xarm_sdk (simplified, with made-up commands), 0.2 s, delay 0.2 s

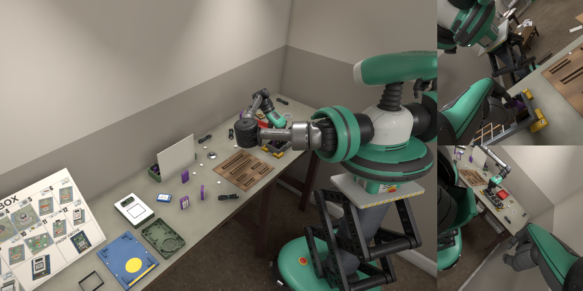R 211 -331 322, 1 0 -100, 71 71 0, 3, tips 15 34 124, 16 60 125, 6 43 74, -10 40 66, -22 39 60. L 402 227 75, -3 -6 -100, 86 51 -6, 0, tips 17 -36 124, 16 -57 125, 7 -45 63, -10 -43 56, -22 -42 51. Base. Camera -658 815 964, 76 -21 -62, -27 -96 0
right.set_servo_cartesian([211.2, -330.5, 321.8, 179.9, 0.4, 135.0])
right.set_gripper_position(29)
right.move_thumb(15.2, 33.6, 124.4)
right.move_index(15.8, 60.4, 125.3)
right.move_middle(6.2, 43.3, 73.8)
right.move_ring(-9.9, 40.0, 65.9)
right.move_little(-21.7, 39.2, 59.9)
left.set_servo_cartesian([401.9, 227.0, 74.9, -176.6, 2.3, 120.9])
left.set_gripper_position(2)
left.move_thumb(17.0, -35.7, 124.4)
left.move_index(15.9, -57.3, 125.3)
left.move_middle(6.8, -44.6, 62.9)
left.move_ring(-10.3, -43.1, 56.1)
left.move_little(-21.9, -42.0, 50.9)
base.move(0.0, 0.0, 0.0)

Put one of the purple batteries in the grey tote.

right.set_servo_cartesian([211.2, -330.6, 321.8, 179.9, 0.4, 135.0])
right.set_gripper_position(28)
right.move_thumb(15.0, 34.2, 124.5)
right.move_index(15.7, 60.4, 125.3)
right.move_middle(6.6, 43.0, 73.7)
right.move_ring(-10.0, 39.9, 66.1)
right.move_little(-21.5, 39.3, 60.0)
left.set_servo_cartesian([402.3, 226.9, 64.8, -176.6, 2.3, 120.9])
left.set_gripper_position(0)
left.move_thumb(18.0, -50.7, 119.4)
left.move_index(18.7, -43.6, 120.5)
left.move_middle(6.7, -44.2, 63.2)
left.move_ring(-10.6, -42.6, 55.7)
left.move_little(-21.5, -41.9, 50.9)
base.move(0.0, -0.1, 0.0)
